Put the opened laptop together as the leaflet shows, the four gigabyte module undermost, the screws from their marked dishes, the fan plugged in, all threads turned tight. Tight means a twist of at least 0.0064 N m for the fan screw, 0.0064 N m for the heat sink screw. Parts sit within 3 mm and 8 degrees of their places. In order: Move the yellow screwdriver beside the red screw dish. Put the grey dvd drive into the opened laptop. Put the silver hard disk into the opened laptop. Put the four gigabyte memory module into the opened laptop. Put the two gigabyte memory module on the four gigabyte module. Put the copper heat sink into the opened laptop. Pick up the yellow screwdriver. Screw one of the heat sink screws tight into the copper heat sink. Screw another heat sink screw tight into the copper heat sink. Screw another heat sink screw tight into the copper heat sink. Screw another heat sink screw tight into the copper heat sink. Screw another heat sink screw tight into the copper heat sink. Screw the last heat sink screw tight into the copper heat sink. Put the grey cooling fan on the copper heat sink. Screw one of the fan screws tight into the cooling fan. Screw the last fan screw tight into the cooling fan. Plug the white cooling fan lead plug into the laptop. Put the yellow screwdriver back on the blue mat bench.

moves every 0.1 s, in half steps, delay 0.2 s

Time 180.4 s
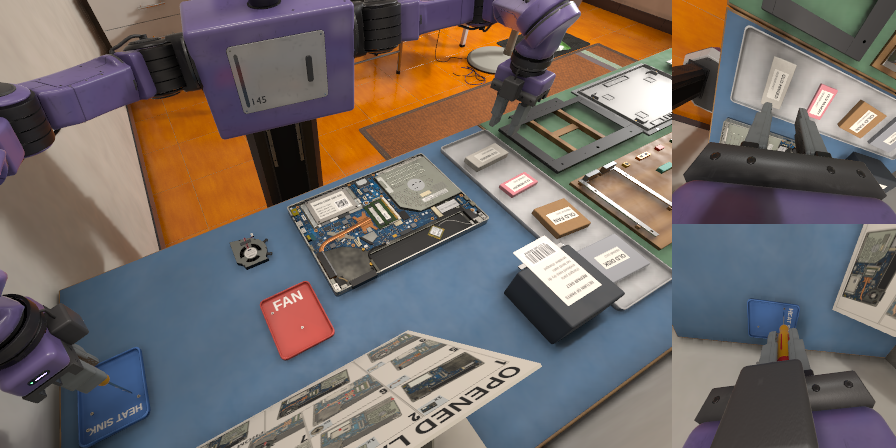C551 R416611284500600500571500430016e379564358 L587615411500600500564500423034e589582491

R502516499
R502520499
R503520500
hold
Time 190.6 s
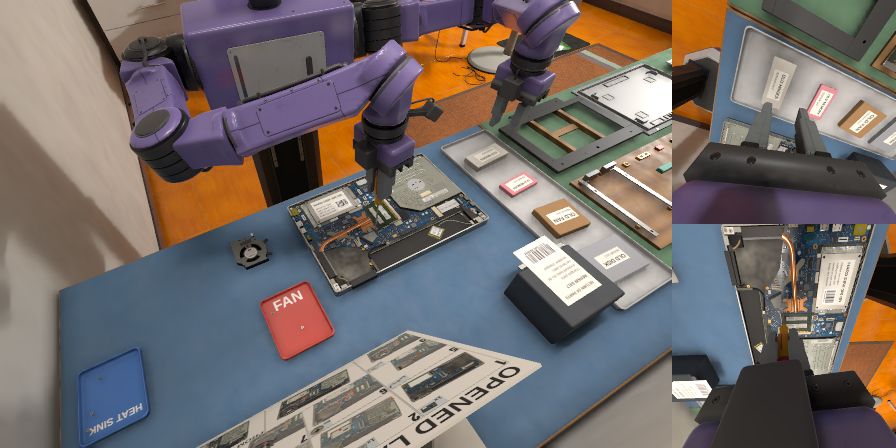C551 R516612363500600500441500581016e434578358 L587615411500600500564500423034e589583491

hold
R500496500
R500502500e503510500
R500504500
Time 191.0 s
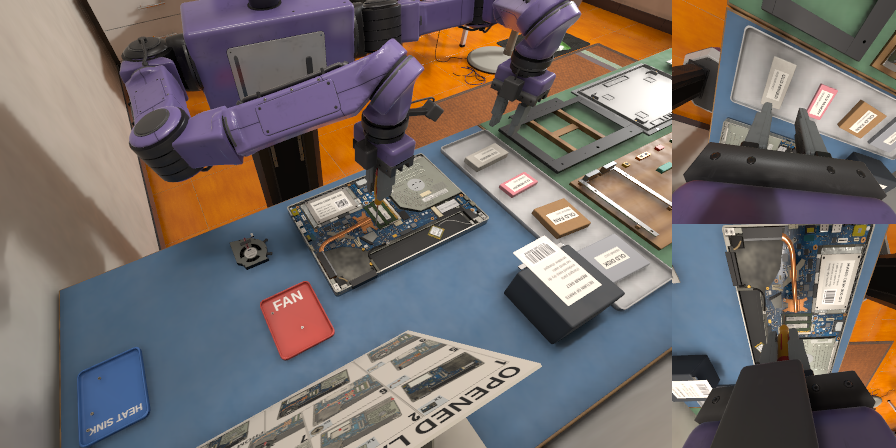C551 R515611362500600500441500581016e434577358 L587615411500600500564500423034e589583491

R500506500
hold
hold
hold
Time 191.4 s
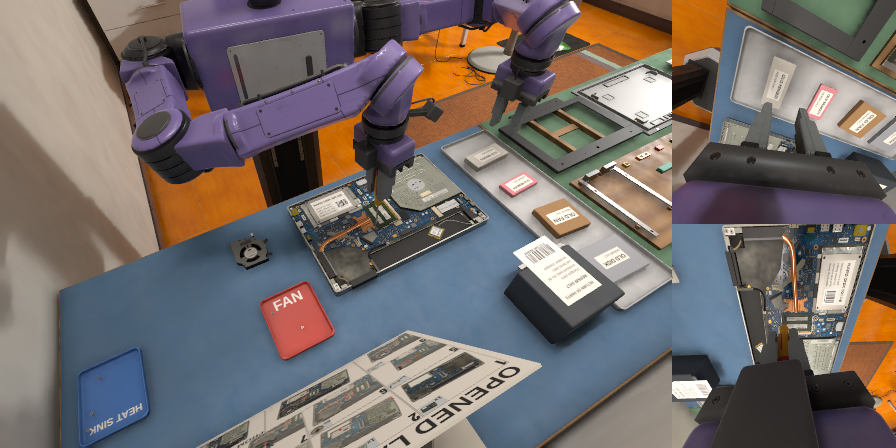C551 R516612362500600500441500580016e435578358 L587615411500600500564500423034e589582491

hold
hold
hold
R498498501
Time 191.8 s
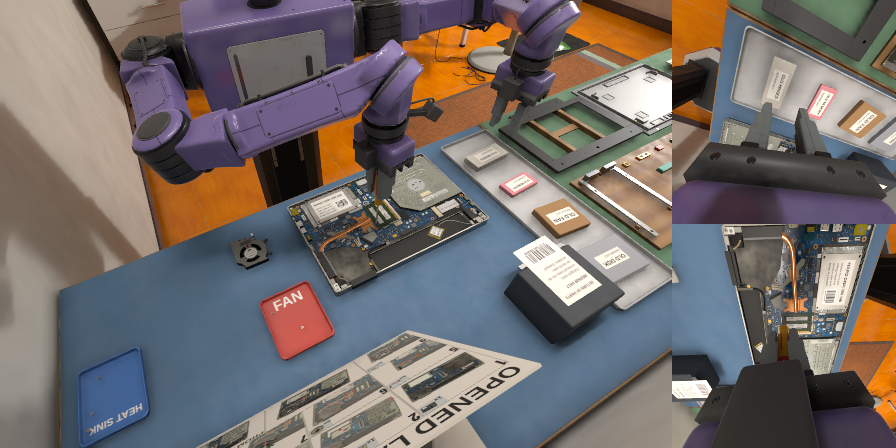C551 R516612362500600500441500581016e435579358 L587615411500600500564500423034e589582491

R498494501
hold
R500498500
hold
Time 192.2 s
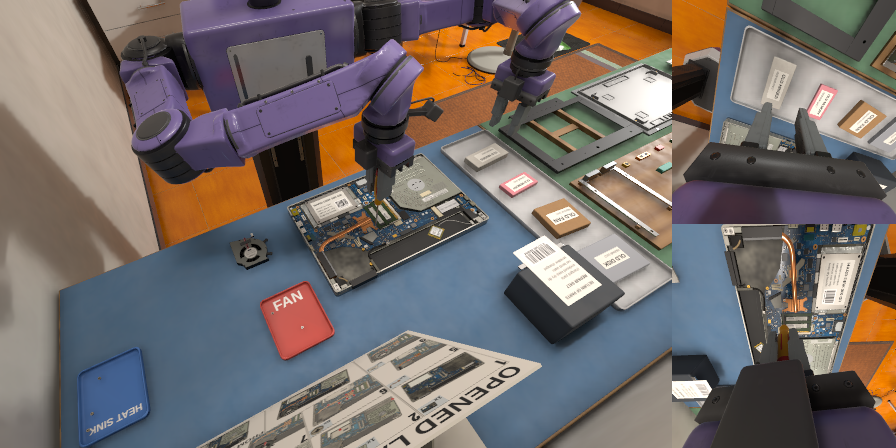C551 R515611363500600500441500581016e435578358 L587615411500600500564500423034e589582491

R500504500
R500504500
R500504500
hold
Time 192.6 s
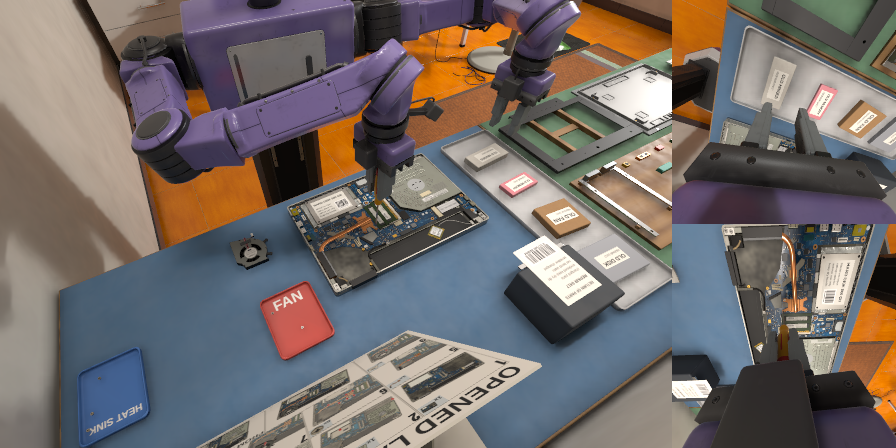C551 R516611362500600500441500581016e435578358 L587615411500600500564500423034e589582491

R499502498
hold
hold
R499498498
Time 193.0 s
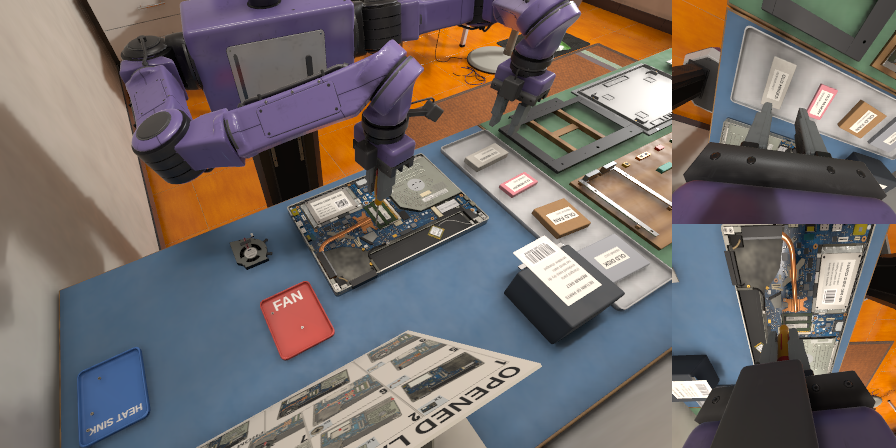C551 R516612363500600500441500581016e435578358 L587615411500600500564500423034e589582491

R500494500
hold
R500498500
R498502501
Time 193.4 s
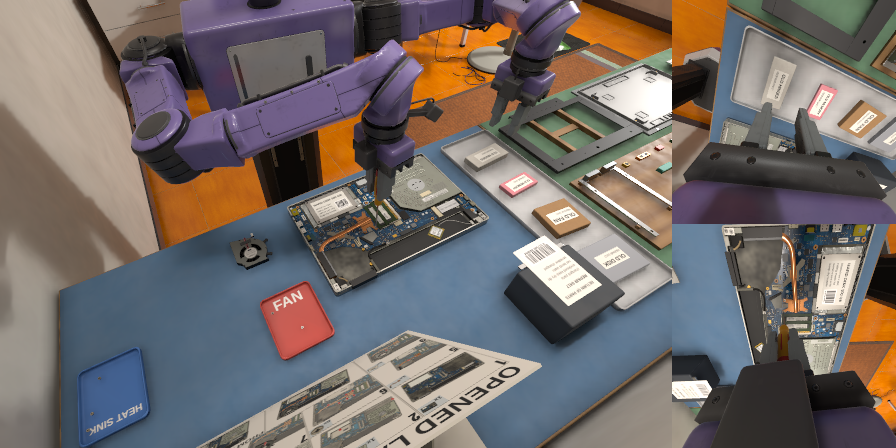C551 R516611362500600500441500581016e435578358 L587615411500600500564500423034e589582491

R498504501
R498504501
R500504500
hold
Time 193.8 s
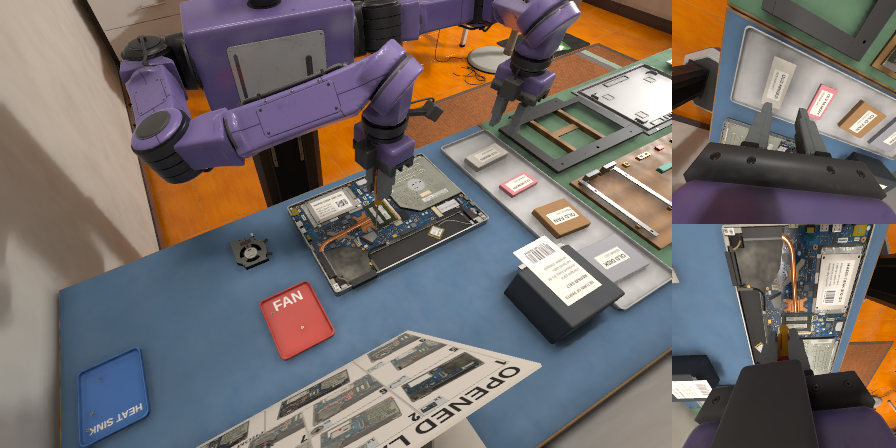C551 R515611362500600500441500581016e435578358 L587615411500600500564500423034e589582491

hold
hold
hold
hold
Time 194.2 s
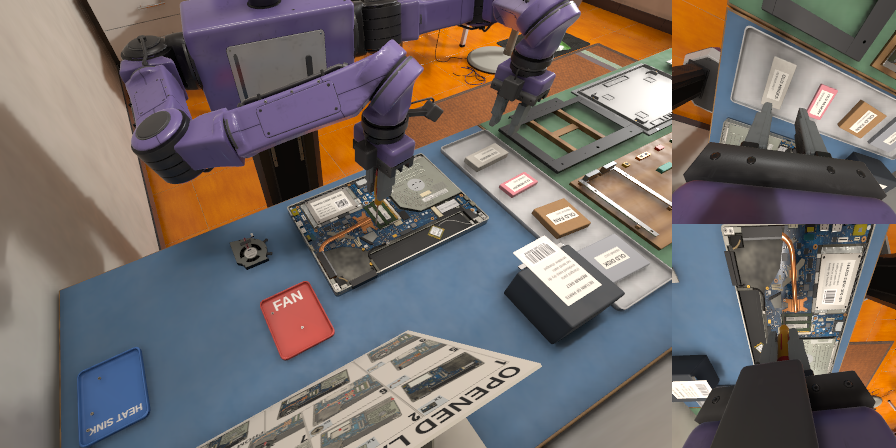C551 R516612362500600500441500581016e435578358 L587615411500600500564500423034e589582491

hold
hold
hold
hold
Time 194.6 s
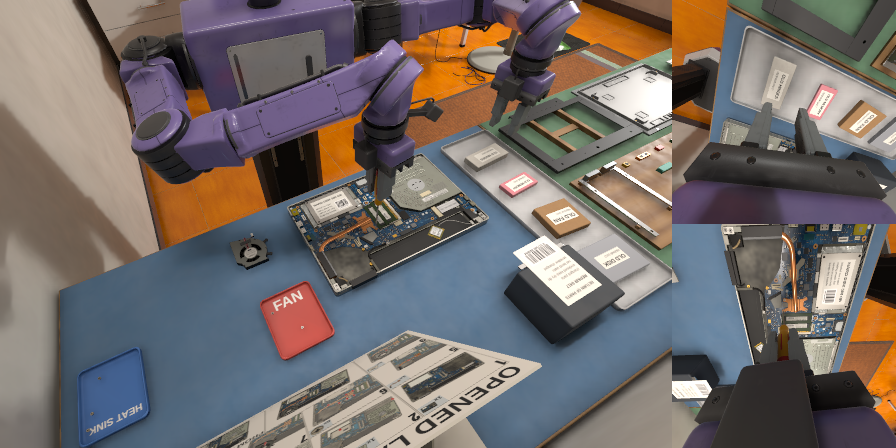C551 R516612363500600500441500581016e435578358 L587615411500600500564500423034e589582491

hold
R499498498
R499494498
hold
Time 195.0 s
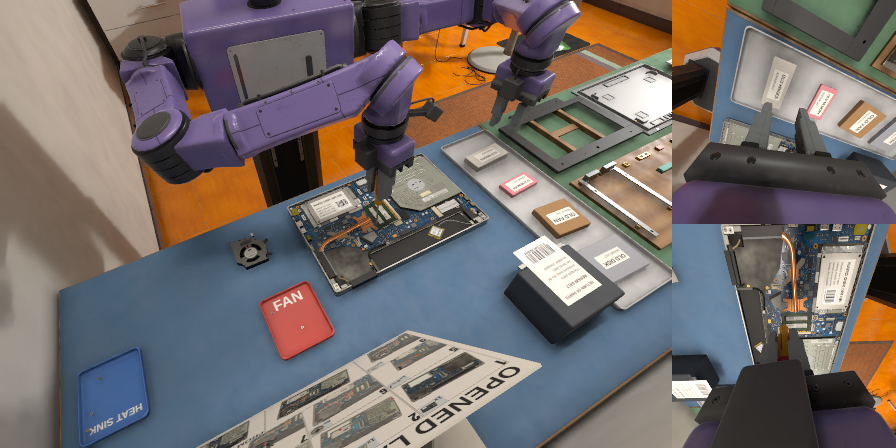C551 R516612363500600500441500581016e434578358 L587615411500600500564500423034e589582491

R498496501
R498500501
R498504501
hold
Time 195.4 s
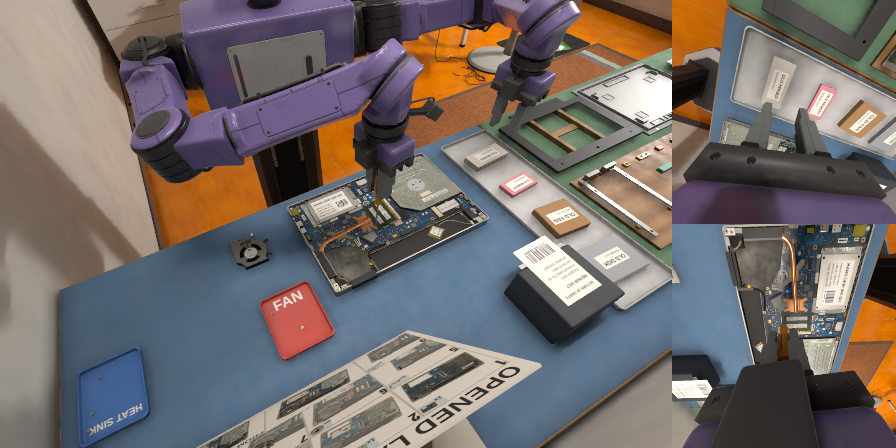C551 R515611362500600500441500581016e435578358 L587615411500600500564500423034e589582491

R500504500
hold
R500502500
hold
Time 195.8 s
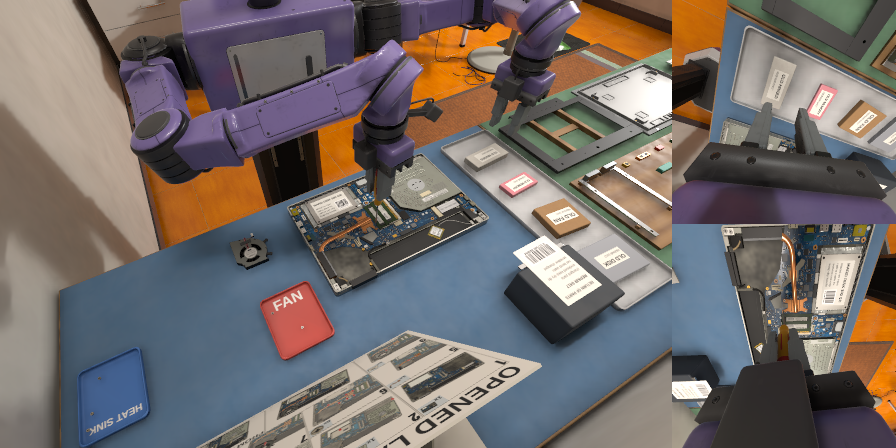C551 R515612362500600500441500581016e434578358 L587615411500600500564500423034e589582491

hold
hold
hold
hold
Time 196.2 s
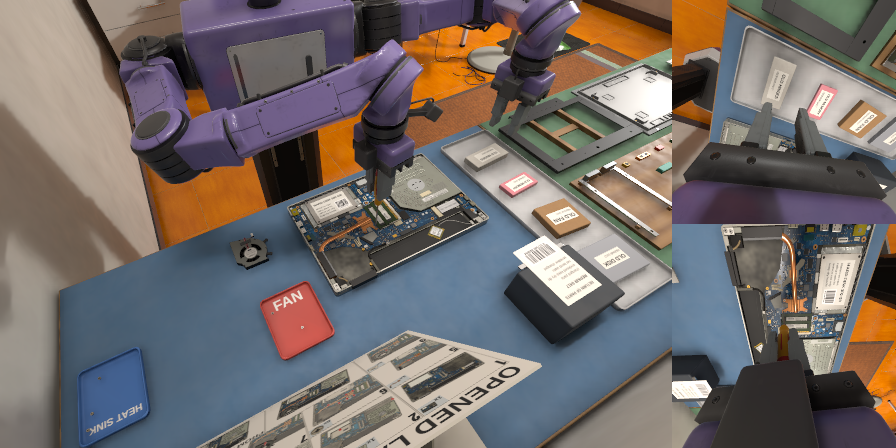C551 R515612362500600500441500581016e434578358 L587615411500600500564500423034e589582491

hold
R499498498
R499494498
hold
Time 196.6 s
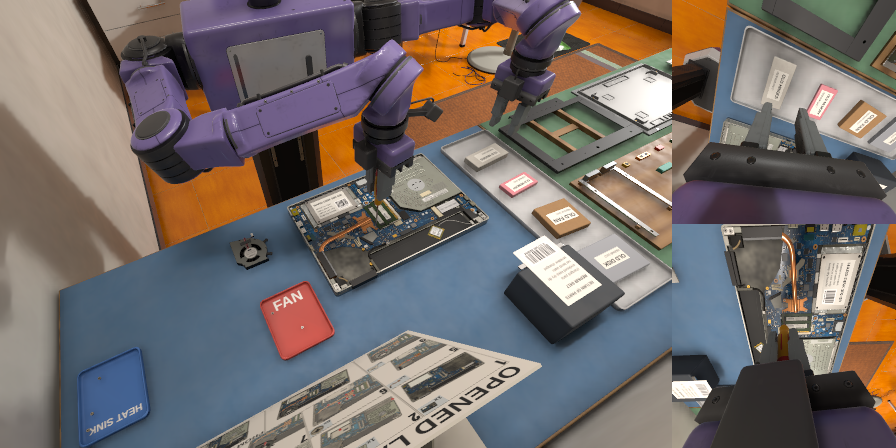C551 R515612362500600500441500581016e434578358 L587615411500600500564500423034e589582491

R500496500
R500502500
R500504500
R500506500
